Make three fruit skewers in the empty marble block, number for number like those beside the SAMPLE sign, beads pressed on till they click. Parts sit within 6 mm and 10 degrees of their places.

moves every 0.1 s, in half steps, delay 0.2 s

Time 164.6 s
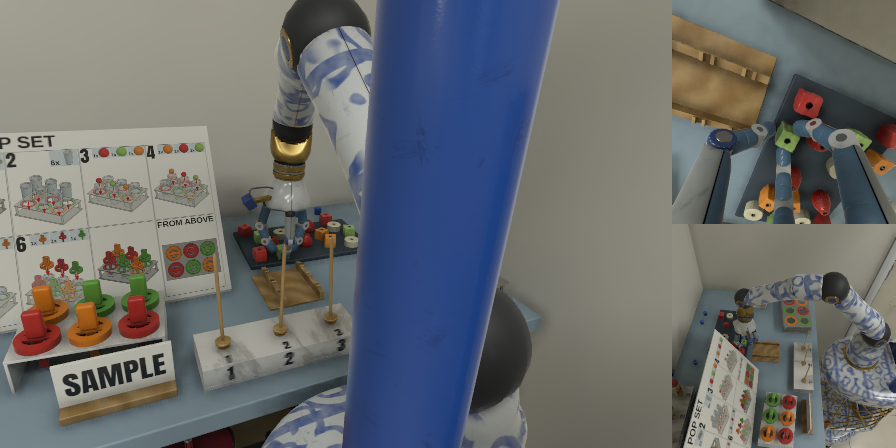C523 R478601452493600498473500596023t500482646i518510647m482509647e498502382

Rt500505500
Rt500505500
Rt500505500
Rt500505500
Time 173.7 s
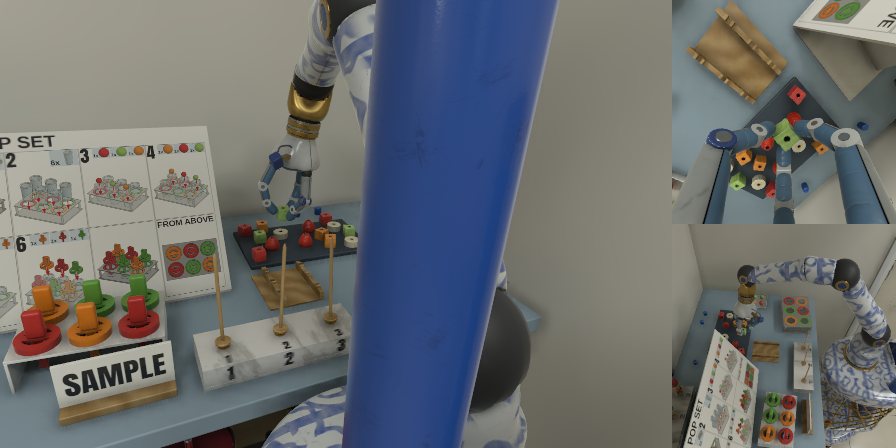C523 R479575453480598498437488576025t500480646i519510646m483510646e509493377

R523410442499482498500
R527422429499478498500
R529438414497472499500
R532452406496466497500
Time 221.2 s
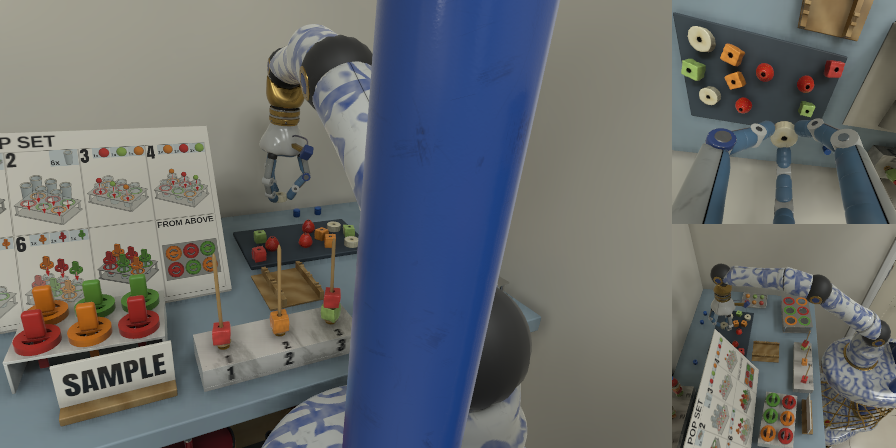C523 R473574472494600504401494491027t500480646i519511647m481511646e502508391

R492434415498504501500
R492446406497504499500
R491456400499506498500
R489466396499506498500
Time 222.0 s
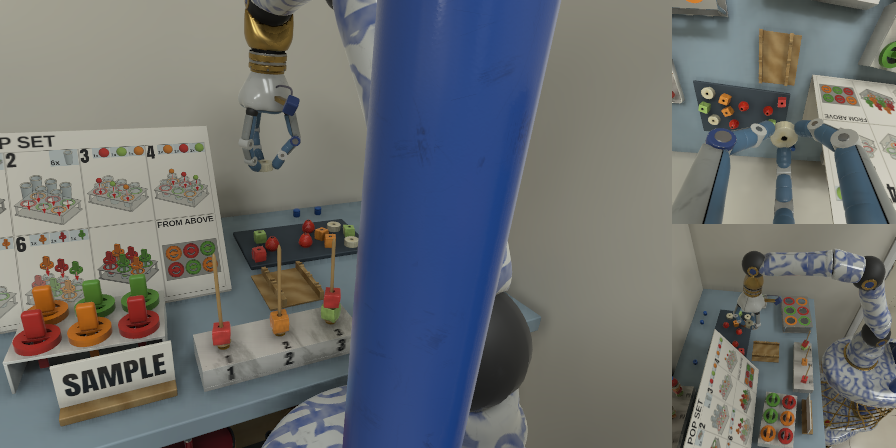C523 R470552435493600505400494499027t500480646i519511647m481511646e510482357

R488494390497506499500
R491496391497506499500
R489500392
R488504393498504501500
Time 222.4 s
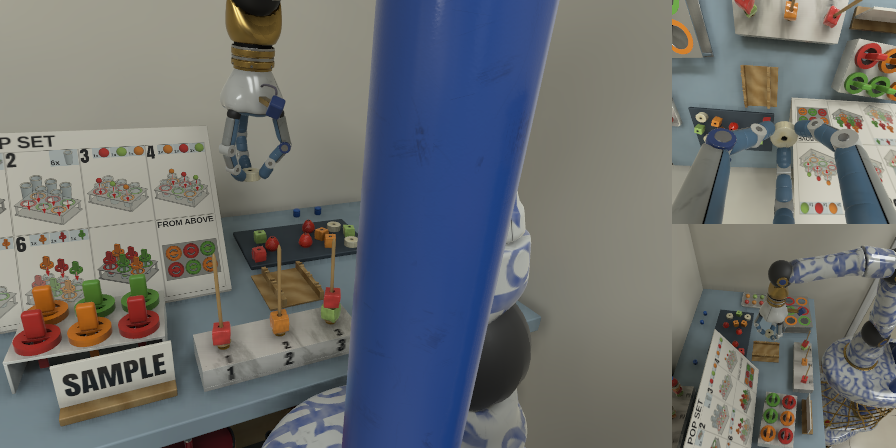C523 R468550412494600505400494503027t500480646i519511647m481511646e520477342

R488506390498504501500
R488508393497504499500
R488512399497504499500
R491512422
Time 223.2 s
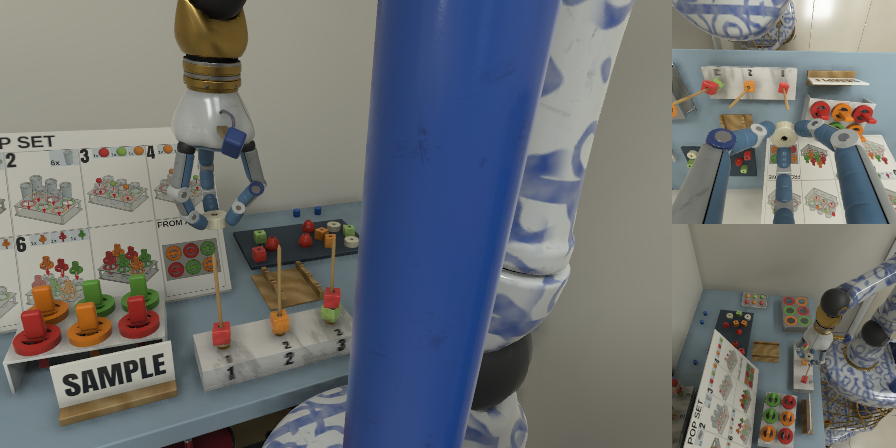C523 R465553375494600504400494508027t500480646i519511647m481511646e536476328

hold
hold
hold
Ri496497498
hold
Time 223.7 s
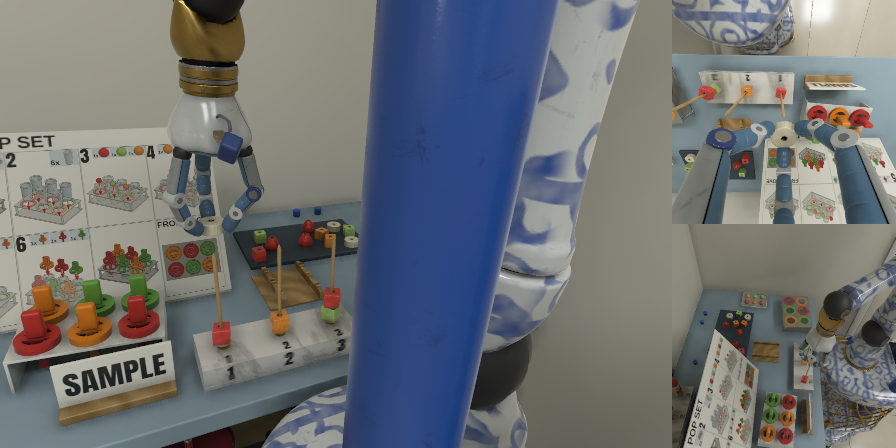C523 R465553374494600504400494508027t500480646i519511647m481511646e536476328

hold
R501516497
R500530496
R500534496
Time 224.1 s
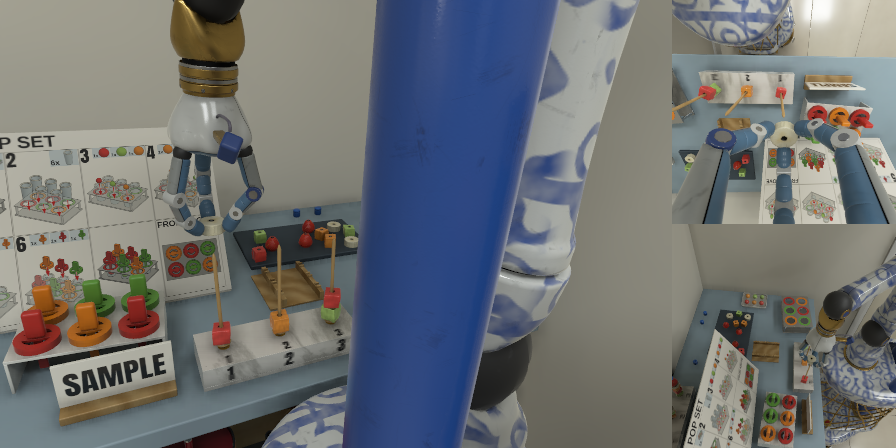C523 R465554374494600504400494508027t500480646i519511646m481511646e536476328

R501530497
R502530499
R503532501
R501546502
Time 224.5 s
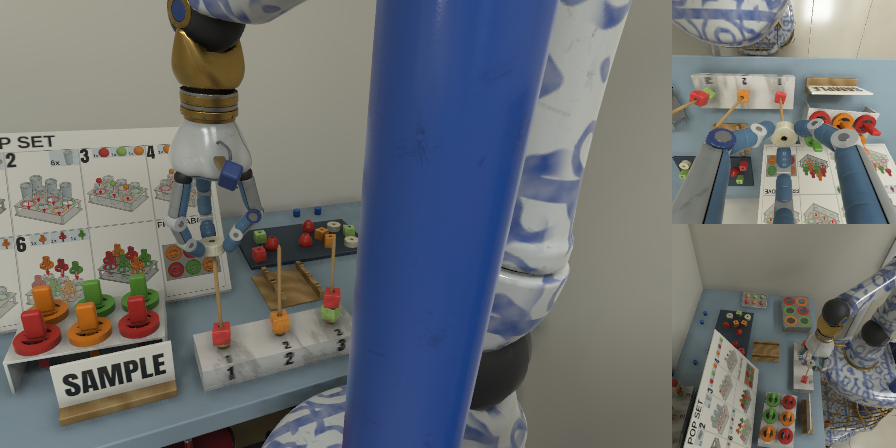C523 R465562373495600504400494508027t500480646i519511646m481511646e534475329

R503564501
R503576501
R503578501
R503562501
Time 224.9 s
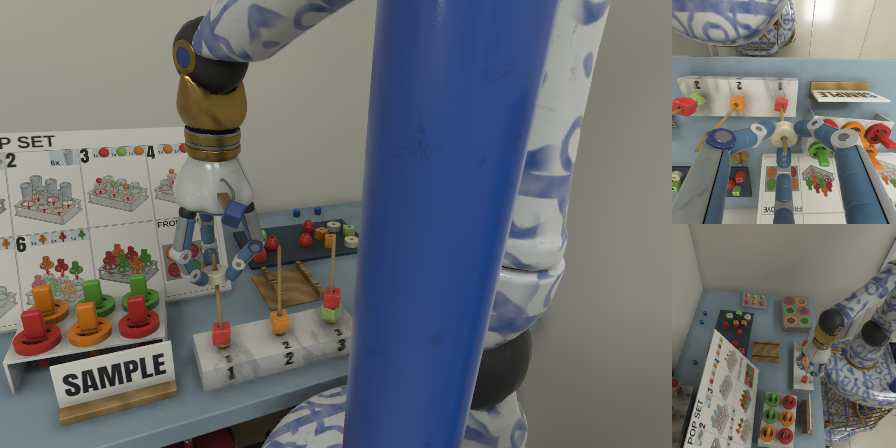C523 R466574374495600504400495508027t500480646i519511646m481511646e530475331

R502542499t500502500i497498499m502498499
R502520499t500501500i499499500m501499500
R500508500t500499500i501500500m500501500
Ri501501500m499501500
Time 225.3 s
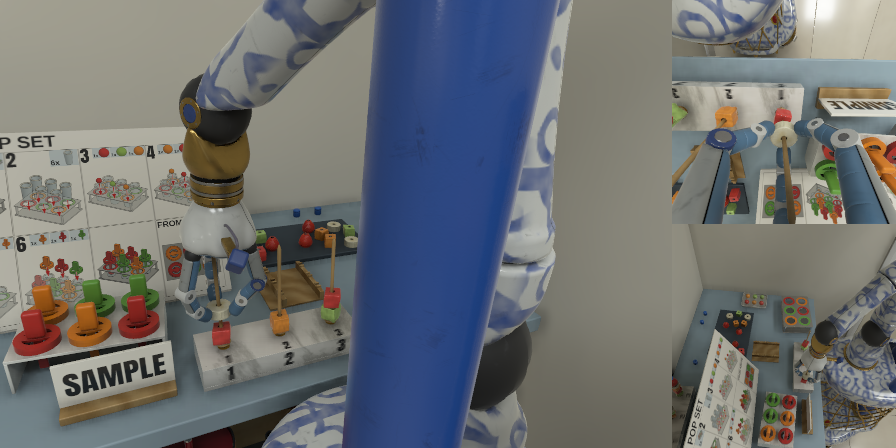C523 R466584374495600504400494508028t500479647i519511647m480511647e526476334

Rt500498500i502501500m498501500
Rt500497500i502501500m498501500
Rt500494500i505503500m495503500
Rt500493500i505503500m495503500
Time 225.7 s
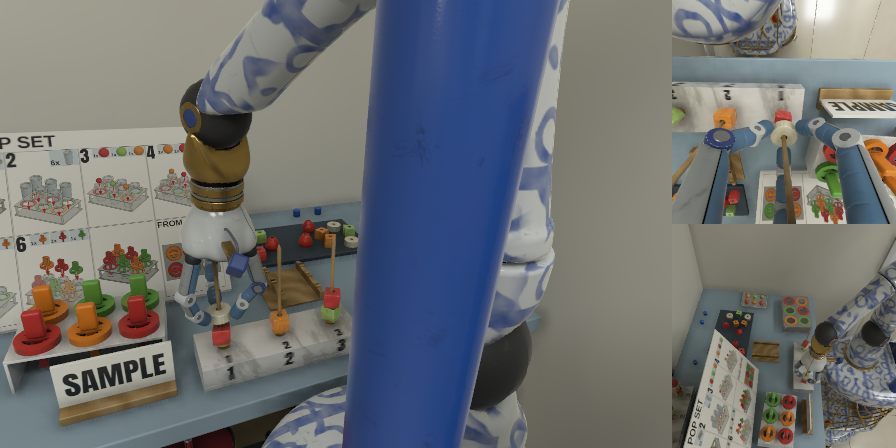C523 R466584374495600504400494508032t500477647i521512647m479512647e526476334

hold
hold
Rm499501500
hold
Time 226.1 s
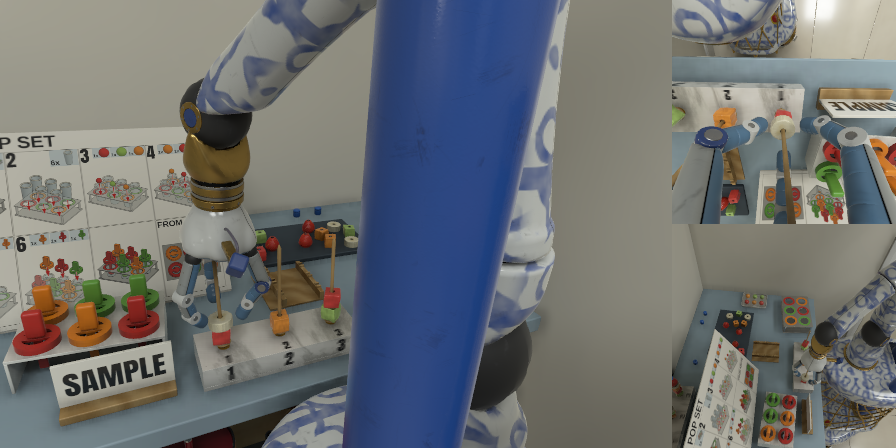C523 R466584374495600504400494508045t500470647i526515647m474515647e526476334

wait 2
R502476499
R502448499
R502418499
R501402502
R501408502
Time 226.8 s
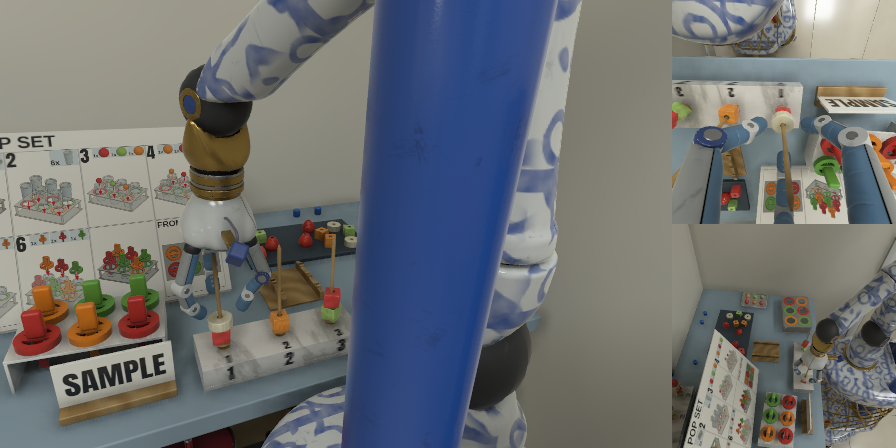C523 R466574374494600504400494508045t500470647i526515647m474515647e531475331

R500426504t500503500i498499500m503499500
R498450528499498498500t500505498i494497498m505497498
R498470555t500502500i498499500m502499500
R499484585498496496500
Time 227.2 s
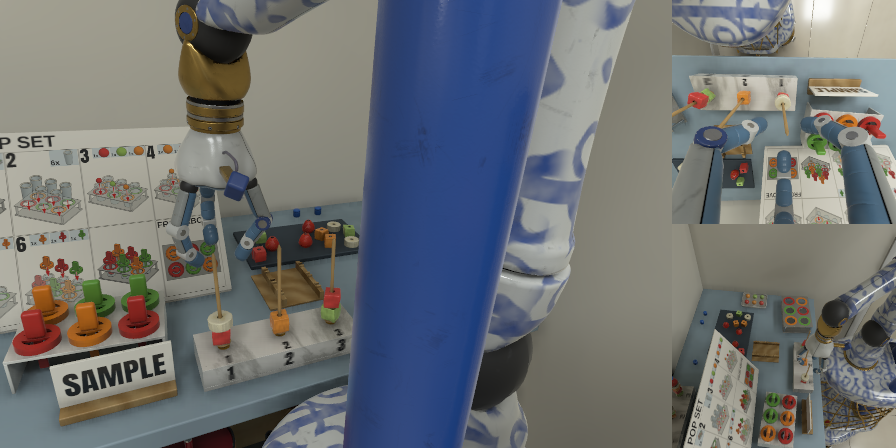C523 R466559374494600504400494508042t500471647i525514647m475515647e535475328

R499492603498494496500
R498498614501492497500
R498502614501494497500
R498506614501494497500
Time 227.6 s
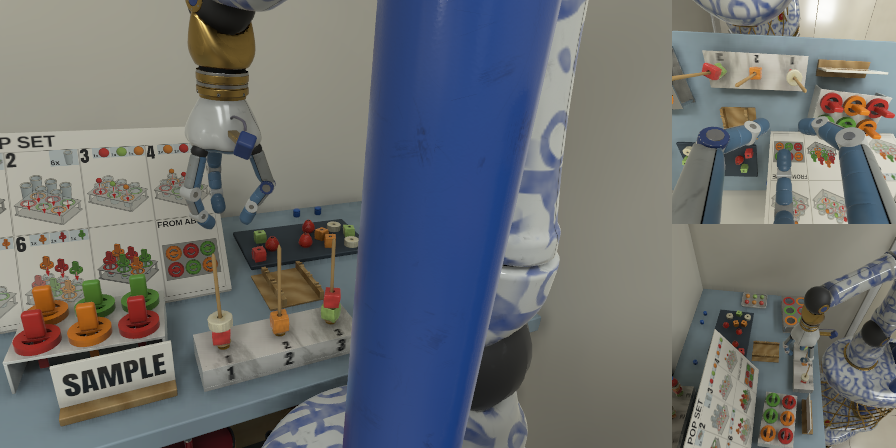C523 R465556396496600502400496503039t500472647i523514647m476514647e524476337

R499510616501492497500
R498514614501492497500e437530571
R500520614499494498500e439538575
R497526613502494499500
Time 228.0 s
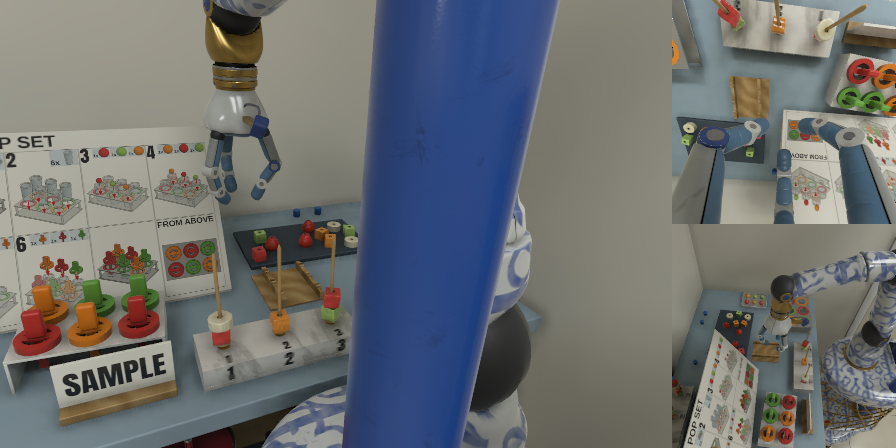C523 R465557417498600501400498499039t500472647i523514647m476514647e511481352

R499532612502494499500
R499540607502494499500
R497550604502496499500
R497562599502496499500
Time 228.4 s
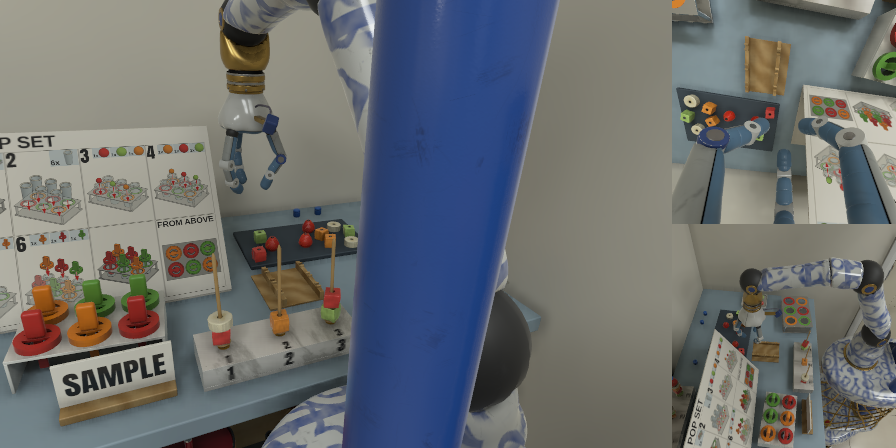C523 R465563440499600500400499494039t500472647i523514647m476514647e500492370

R497572590
R497582580500498500500
R498584568
R498572550503498501500
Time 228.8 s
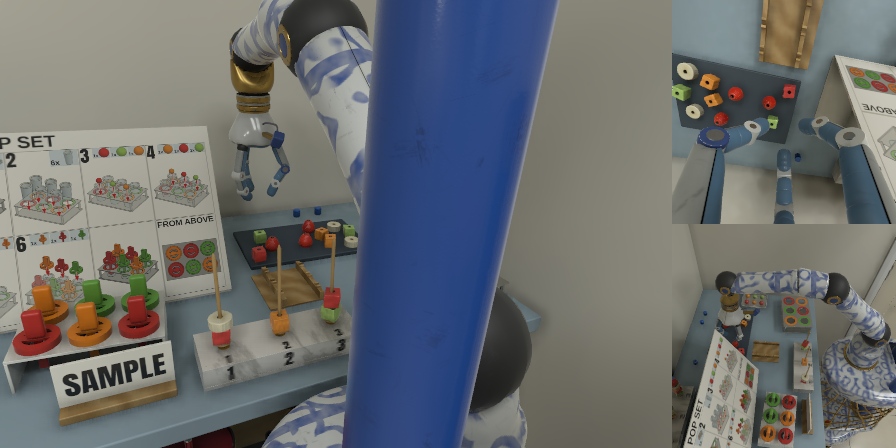C523 R464576460500600500400500492039t500472647i523514647m476514647e496508387

R499552530
R497528512
R499514507
R499504503
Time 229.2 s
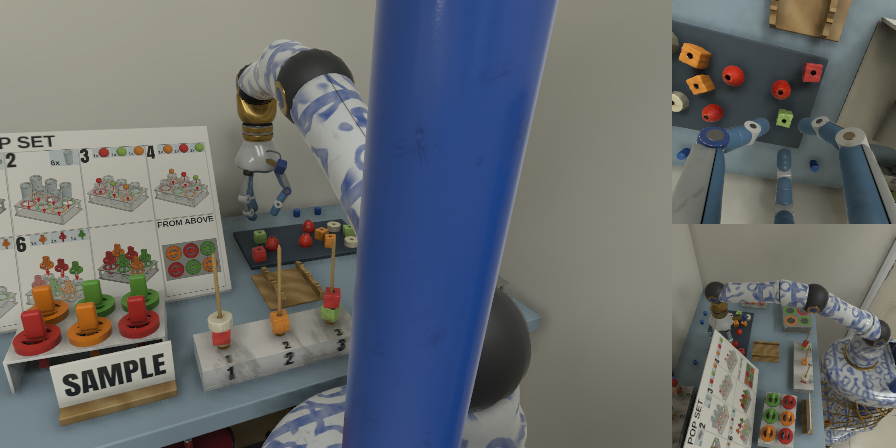C523 R464590469500600500400500491039t500472647i523514647m476514647e495518394

hold
hold
hold
hold
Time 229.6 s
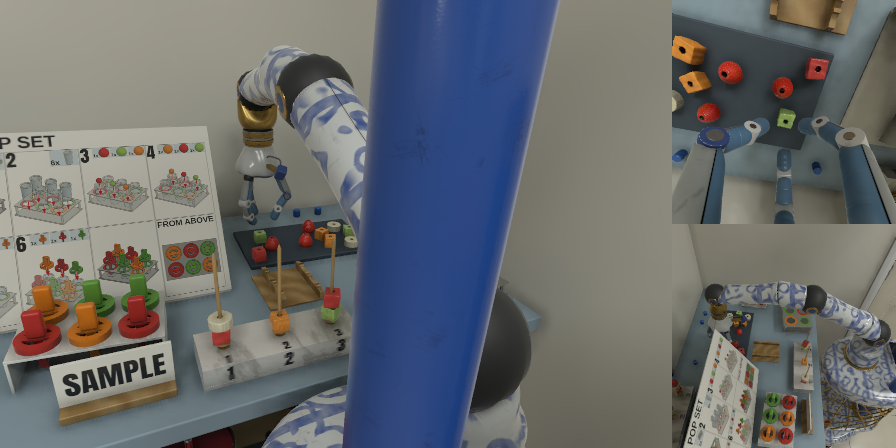C523 R464590469500600500400500491039t500472647i523514647m476514647e495518394

R499514498
R498530496
R497540499
R500542500
R500534500
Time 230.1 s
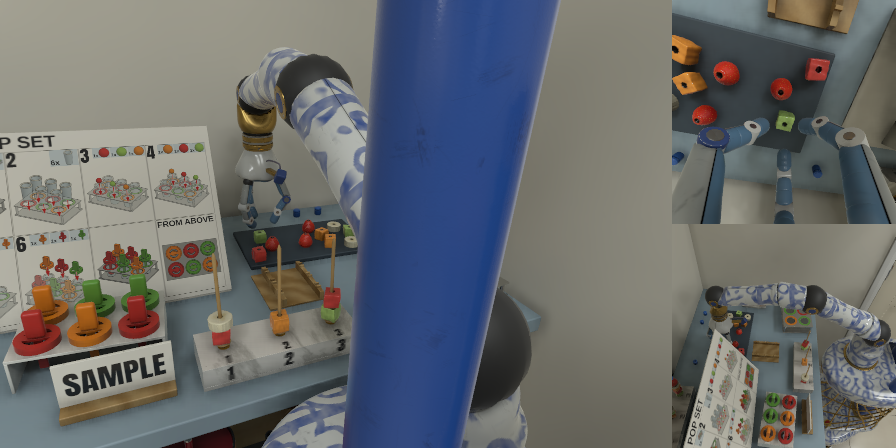C523 R463594469500600500400500491039t500472647i523514647m476514647e494519395

R500524500
R500510500
hold
hold
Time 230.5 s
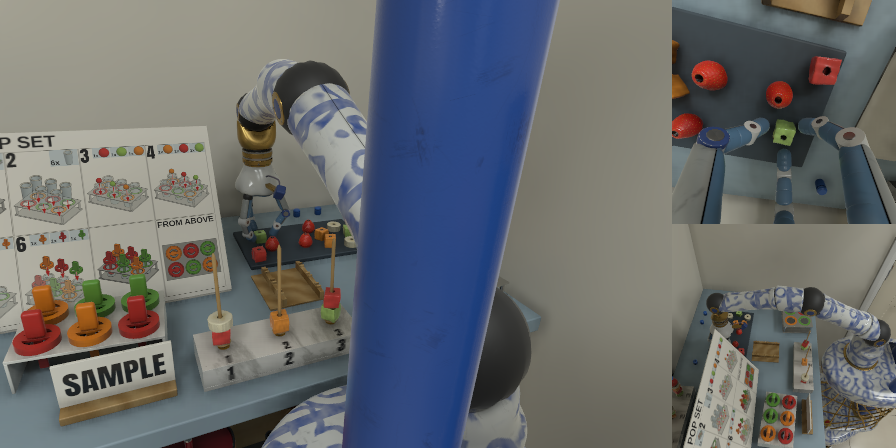C523 R463601469500600500400500491039t500472647i523514647m476514647e493520395

Rt500504500i497498500m502498500
R500500500t500506500i495497500m504497500
Rt500506500m504497500
Rt500506500i495497500m505498500
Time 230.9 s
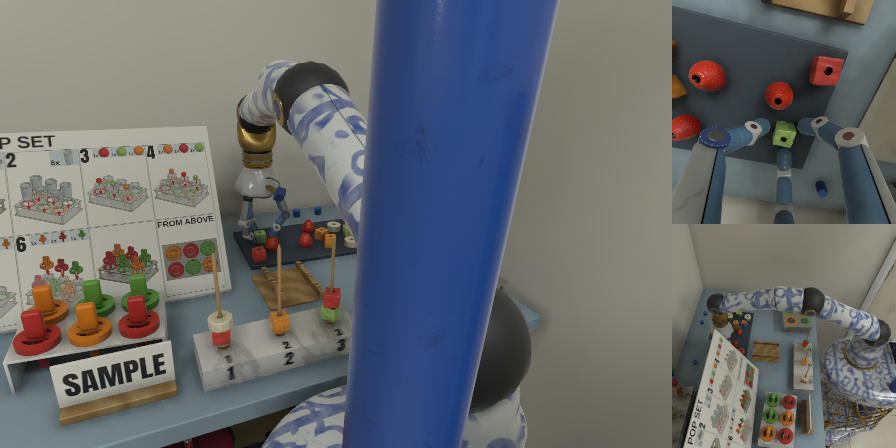C523 R463601469500600500400500491034t500476647i521512647m478513647e494520395

Rt500506500i495497500m505498500
R500500500t500506500i495497500m505498500
Rt500502499i497498499m502499499
Rt500503498i495497497m505497497
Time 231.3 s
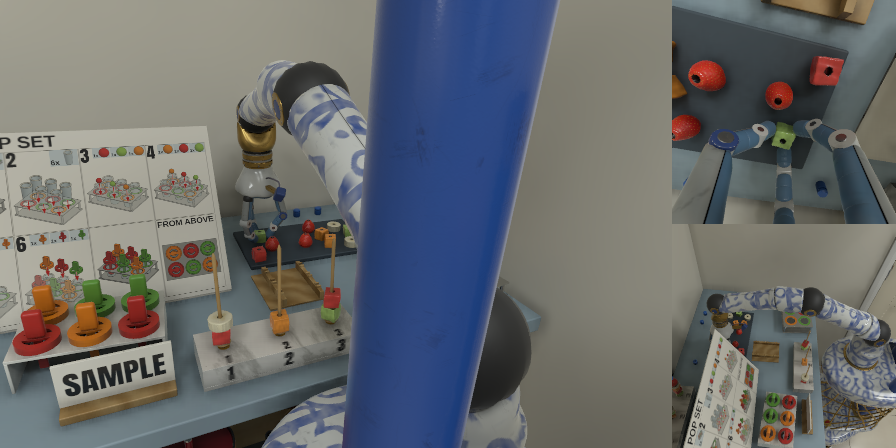C523 R463601469500600501400500491024t500482647i517510648m481511647e494520395

hold
Ri495499498
hold
Ri495500498
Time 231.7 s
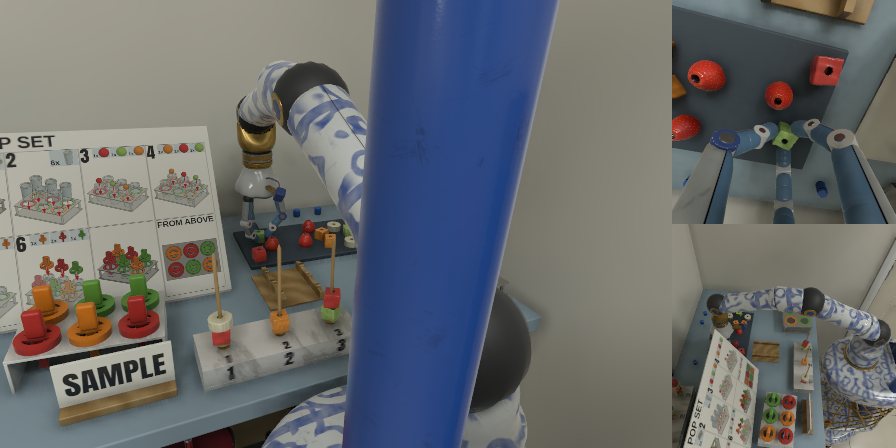C523 R463601469500600500400500491021t500483646i516508646m482510646e493520395

hold
hold
R502478499m505499498
R502452499
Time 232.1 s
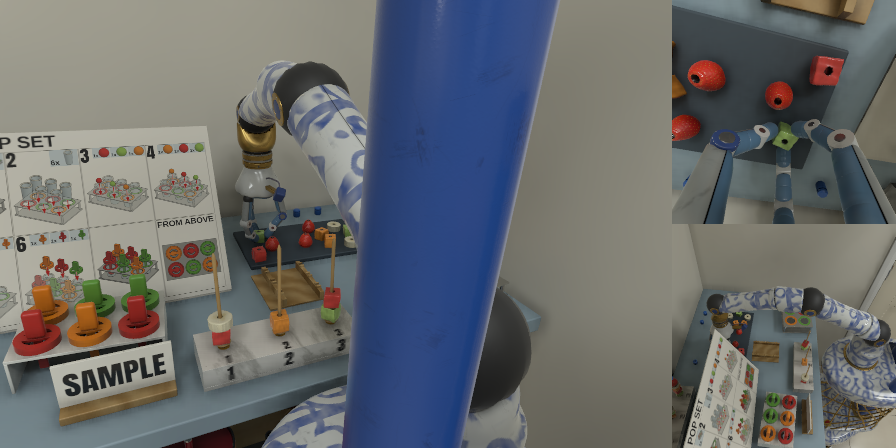C523 R463601469500600500400500491021t500484646i516509646m482510646e493520395

R501424497
R501406497t500501500i495500499
R502396490
R505396478497502499500i495500498
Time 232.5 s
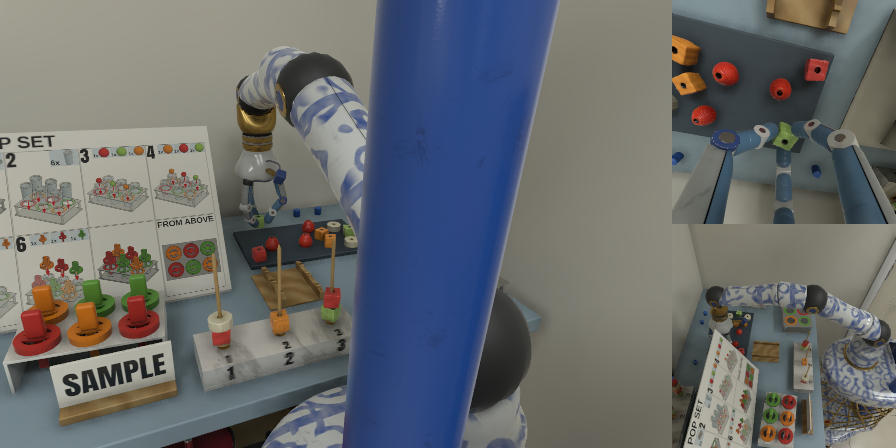C523 R463587469500600501400500491021t500484646i516509646m482510646e495516393

R508400463
R513408449498504501500t500500499e508440452
R517418434500504500500e510426435
R517430421499504498500
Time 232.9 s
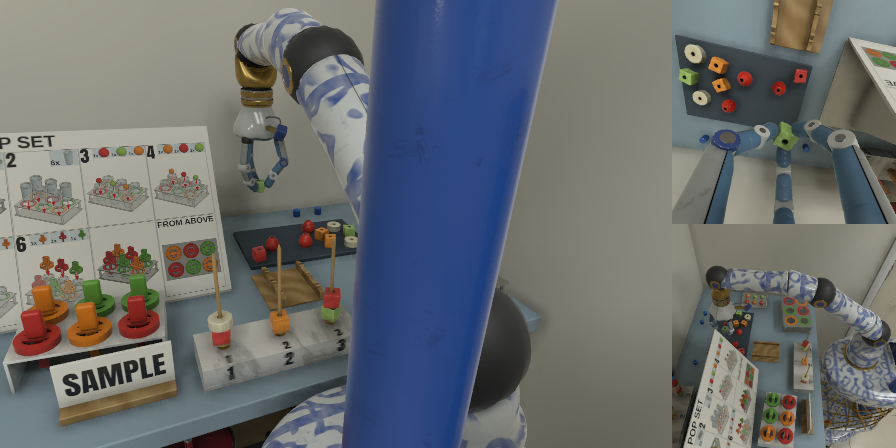C523 R465566462500600500400500492022t500484646i516509646m482510646e497506387

R520444410497506499500t500502500i497498499m504498499
R522454404497506499500
R524464399497506499500
R523474397497506499500i496499498
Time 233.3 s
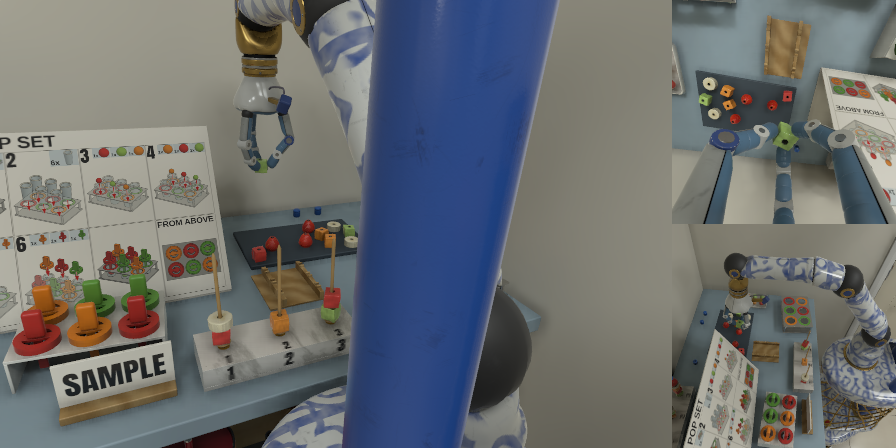C523 R469553444500600500400500496022t500484646i516509646m482510646e503490370

R525482396497508499500t500501499i495499498
R524486395497508499500m505498498
R524492395497506499500
R523496393497506499500i496499499
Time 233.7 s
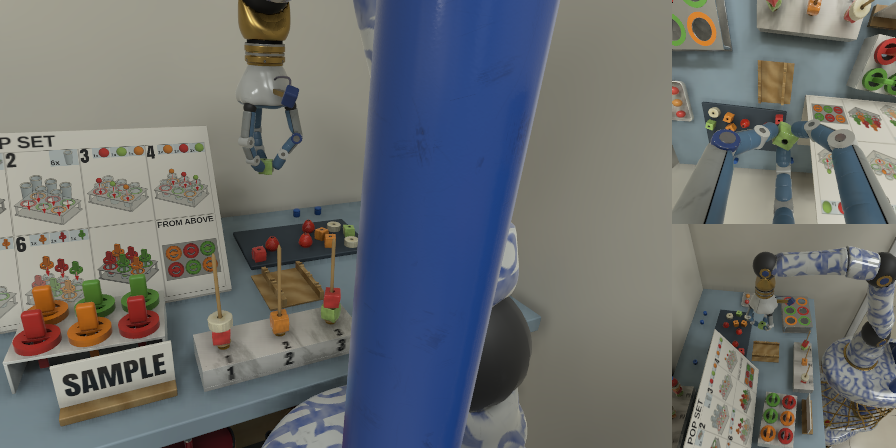C523 R475549423500600500400500501021t500484646i516509646m481510647e514480351

R524500395m505499498
R524504395497504499500
R522508396497504499500
R521512401499504498500i495499498
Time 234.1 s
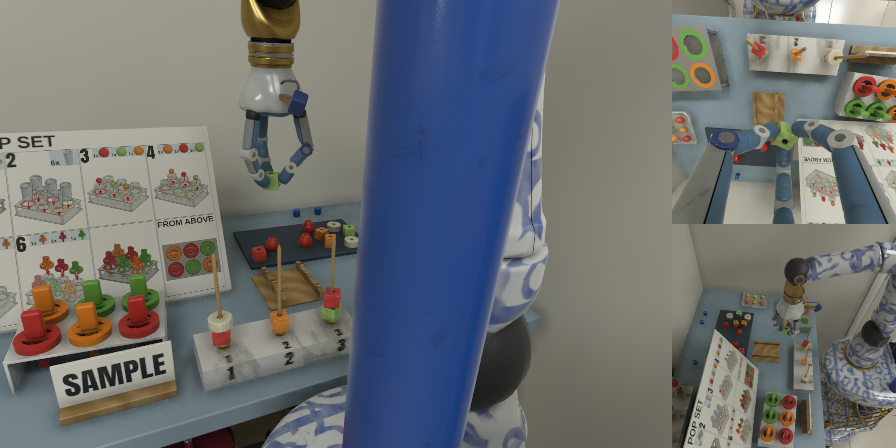C523 R481549398500600500400500505021t500484646i517509646m482510646e528476336

R518512422
R513510449497502499500
R505508473
R501504488
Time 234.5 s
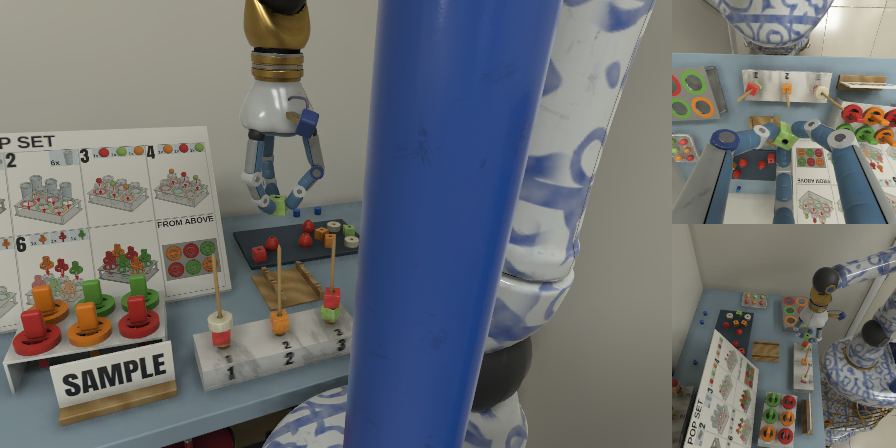C523 R484551385500600500400500507021t500484646i516509646m482510646e539476326

R500502496i495500498
hold
hold
hold
